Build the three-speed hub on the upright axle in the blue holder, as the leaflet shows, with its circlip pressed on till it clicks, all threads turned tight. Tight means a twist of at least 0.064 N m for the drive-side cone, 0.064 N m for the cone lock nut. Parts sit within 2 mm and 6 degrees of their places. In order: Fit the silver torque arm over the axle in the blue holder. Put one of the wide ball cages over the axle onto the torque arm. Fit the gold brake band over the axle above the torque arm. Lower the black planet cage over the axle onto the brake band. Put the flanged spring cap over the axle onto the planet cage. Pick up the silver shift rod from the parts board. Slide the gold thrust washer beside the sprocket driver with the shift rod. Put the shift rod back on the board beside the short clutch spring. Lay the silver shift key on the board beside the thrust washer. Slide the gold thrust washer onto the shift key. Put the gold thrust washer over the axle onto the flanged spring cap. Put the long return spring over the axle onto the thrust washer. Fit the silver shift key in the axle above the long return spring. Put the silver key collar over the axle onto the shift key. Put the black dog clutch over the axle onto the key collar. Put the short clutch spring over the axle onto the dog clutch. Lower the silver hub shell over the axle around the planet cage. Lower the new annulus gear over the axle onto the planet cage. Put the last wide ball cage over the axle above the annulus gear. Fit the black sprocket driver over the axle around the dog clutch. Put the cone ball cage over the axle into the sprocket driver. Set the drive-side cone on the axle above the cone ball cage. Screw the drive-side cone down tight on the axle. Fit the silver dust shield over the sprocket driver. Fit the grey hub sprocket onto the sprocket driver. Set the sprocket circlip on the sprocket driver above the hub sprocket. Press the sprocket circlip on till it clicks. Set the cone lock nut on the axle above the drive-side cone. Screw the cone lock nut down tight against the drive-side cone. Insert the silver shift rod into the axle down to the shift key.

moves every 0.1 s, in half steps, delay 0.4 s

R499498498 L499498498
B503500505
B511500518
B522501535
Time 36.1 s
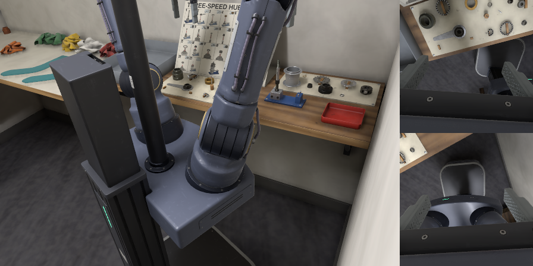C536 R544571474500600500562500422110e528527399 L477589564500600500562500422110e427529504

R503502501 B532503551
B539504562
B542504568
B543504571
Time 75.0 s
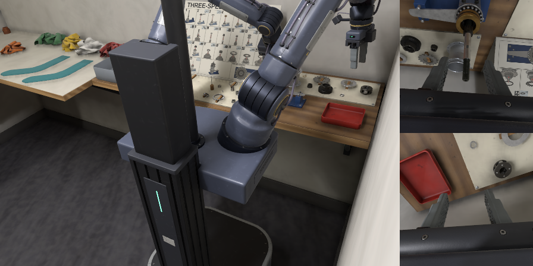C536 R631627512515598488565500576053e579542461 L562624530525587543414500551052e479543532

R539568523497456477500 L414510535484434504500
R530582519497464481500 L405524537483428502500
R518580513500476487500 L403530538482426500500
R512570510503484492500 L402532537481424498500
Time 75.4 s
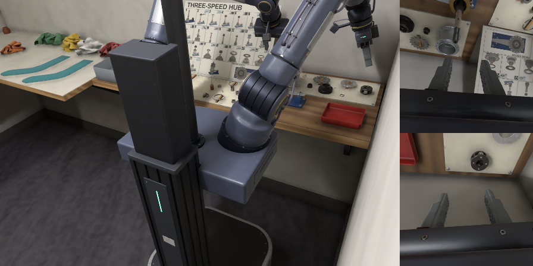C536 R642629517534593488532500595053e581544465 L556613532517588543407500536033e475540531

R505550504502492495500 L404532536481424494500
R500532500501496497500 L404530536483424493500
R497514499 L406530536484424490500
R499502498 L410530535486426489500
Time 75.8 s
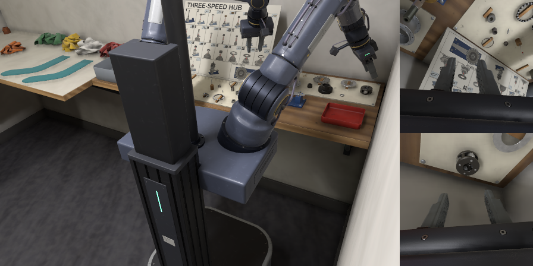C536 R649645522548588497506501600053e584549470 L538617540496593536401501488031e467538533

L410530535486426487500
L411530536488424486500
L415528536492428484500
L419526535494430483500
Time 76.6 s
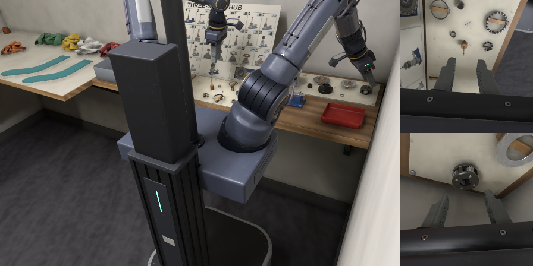C536 R650652523550587499502500600053e585552473 L501630555491600504463500407031e441534531

L487502505501490497500
hold
hold
hold
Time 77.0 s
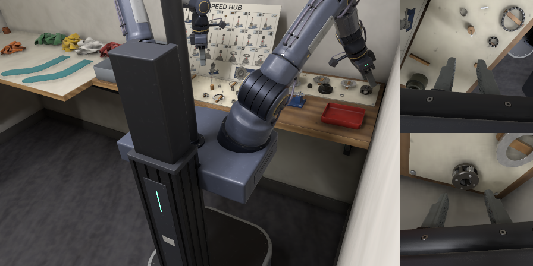C536 R650652522550587499502500600053e585552473 L490634560499600500499500400031e433533527

hold
hold
L501500497
hold
hold
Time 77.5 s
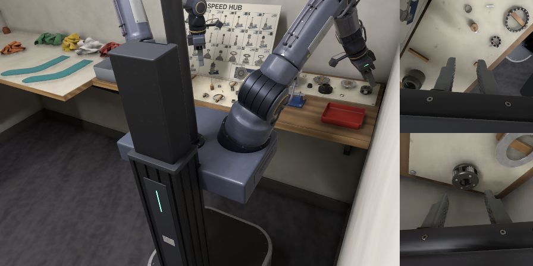C536 R650652523550587499502500600053e585552473 L488634561500600500504500400031e432533526

hold
R499504498
R499512498
R497522499
R496528497
R496526497
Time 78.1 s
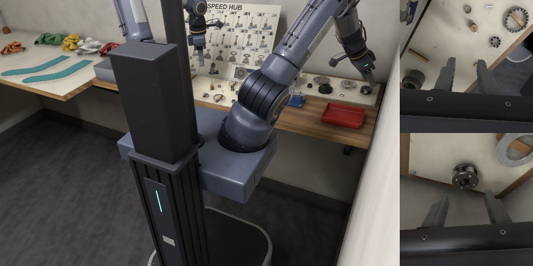C536 R650652523550587499502500600053e585552473 L488635561500600500503500400031e432533527

R497520499
R497512499
R499506498
R499502498
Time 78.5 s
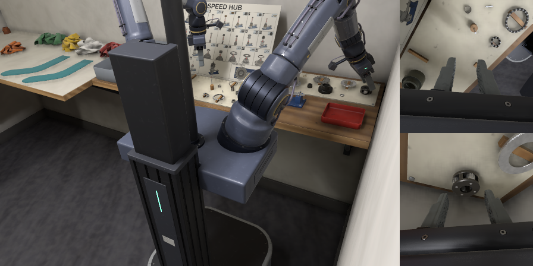C536 R650657522550587499502500600053e586554475 L488635561500600500503500400031e432533527

hold
hold
R499498498500500500460
R499498498500500500460
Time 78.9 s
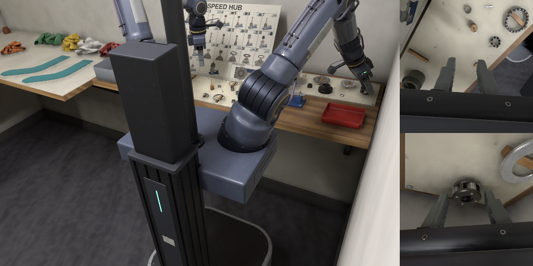C536 R650660522550587499502500600053e587555476 L488634561500600500504500400031e432533527

R499498498500500500460
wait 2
R497498499500500500460
R497496499
R497492499
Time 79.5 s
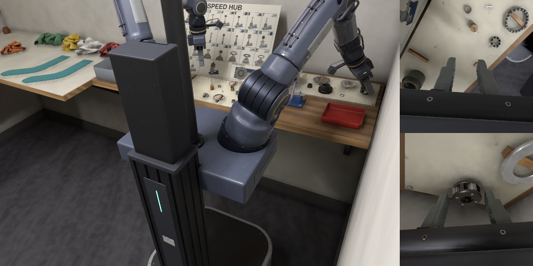C536 R650660522550587499502500600047e587555477 L488634561500600500504500400031e432533527

R497484499
R491472500
R479460499
R462448501
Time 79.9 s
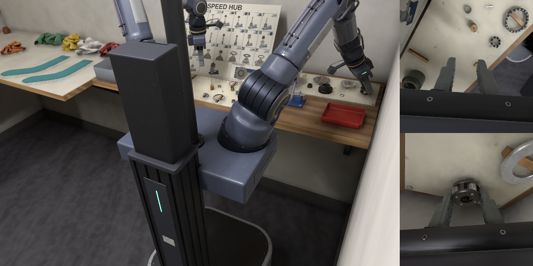C536 R650660522550587499502500600040e587555477 L488635561500600500503500400031e432533527

R444440504
R424440505
R408442504500498500500
R399446504
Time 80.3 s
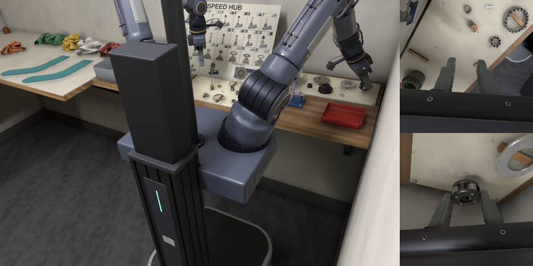C536 R647654522550587499502500600040e585552474 L488634561500600500504500400031e432533527

R395448506
R397450505
R395450506
R394450504
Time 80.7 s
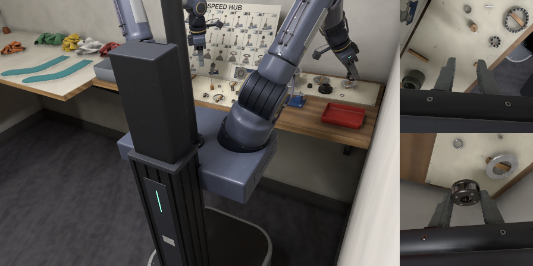C536 R631642524550587500501499600040e577543469 L488635561500600500504500400031e432533527

R391448506
R394448504
R395450506
R394450507498498501500
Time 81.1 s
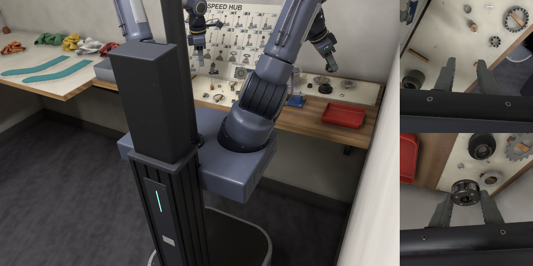C536 R610632525550587500501499600040e568536464 L488635561500600500504500400031e432533527

R395452506
R402460505
R411468505
R429482502
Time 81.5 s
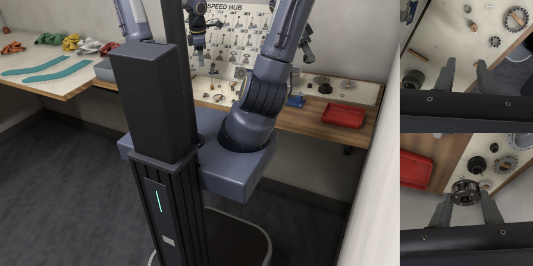C536 R589622526550587500501499600040e561532459 L488635561500600500503500400031e432533527

R447492502500500500500
R469502500
R482506500
hold
